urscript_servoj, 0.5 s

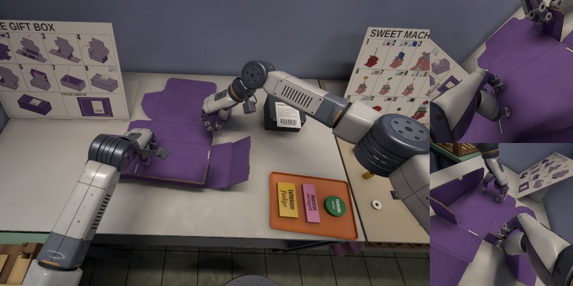R joints 79 12 -84 44 111 -61 -41, 679 -15 57, -15 8 -99, 41 91 1, 0, tips 15 41 124, 23 53 126, 7 53 124, -10 41 57, -22 41 51. L joints 54 36 -53 80 51 -62 14, 671 201 17, -1 0 -100, -94 35 1, 40, tips 15 -18 124, 23 -73 124, 6 -73 124, -10 -41 66, -22 -39 59. Torso joints 659. Camera 314 118 631, 47 -18 -87, -31 -95 3
servoj([1.3767, 0.2157, -1.4642, 0.7614, 1.9453, -1.0577, -0.7142]) # right
rq_move(255) # right
set_thumb([0.015, 0.041, 0.124]) # right
set_index([0.023, 0.053, 0.126]) # right
set_middle([0.007, 0.053, 0.124]) # right
set_ring([-0.010, 0.041, 0.057]) # right
set_little([-0.022, 0.041, 0.051]) # right
servoj([0.9398, 0.6241, -0.9262, 1.4008, 0.8936, -1.0833, 0.2445]) # left
rq_move(148) # left
set_thumb([0.015, -0.018, 0.124]) # left
set_index([0.023, -0.073, 0.124]) # left
set_middle([0.006, -0.073, 0.124]) # left
set_ring([-0.010, -0.041, 0.066]) # left
set_little([-0.022, -0.039, 0.059]) # left
set_torso([0.659])

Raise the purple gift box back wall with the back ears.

servoj([1.4040, 0.2675, -1.5206, 0.9299, 1.8416, -0.9503, -0.5942]) # right
rq_move(254) # right
set_thumb([0.020, 0.075, 0.105]) # right
set_index([0.019, 0.033, 0.116]) # right
set_middle([0.005, 0.038, 0.116]) # right
set_ring([-0.010, 0.043, 0.056]) # right
set_little([-0.021, 0.041, 0.051]) # right
servoj([0.9253, 0.6131, -0.9391, 1.3707, 0.8913, -1.0700, 0.2308]) # left
rq_move(139) # left
set_thumb([0.015, -0.019, 0.124]) # left
set_index([0.024, -0.078, 0.126]) # left
set_middle([0.006, -0.077, 0.126]) # left
set_ring([-0.010, -0.041, 0.065]) # left
set_little([-0.021, -0.039, 0.059]) # left
set_torso([0.658])
